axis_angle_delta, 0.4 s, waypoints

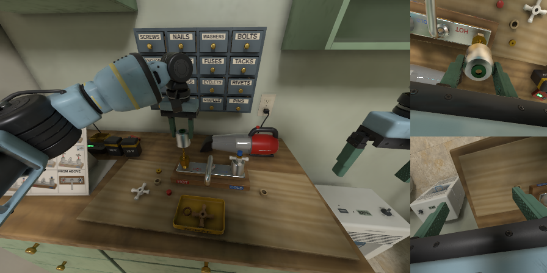R 425 -301 245, -1 0 -100, 0 100 0, 110. L 582 140 206, 0 1 -100, 1 100 1, 49. Base. Head 7 32. Camera 188 11 455, 84 11 -54, 12 -99 0

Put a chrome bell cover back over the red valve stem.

right position: 0.0 0.0 0.0; rotation: -0.38 -0.82 0.43 0.1
left position: -0.9 0.0 -2.9; rotation: 0.33 0.77 -0.55 0.1; gripper: 4.1
base: 0.0 0.0 0.0
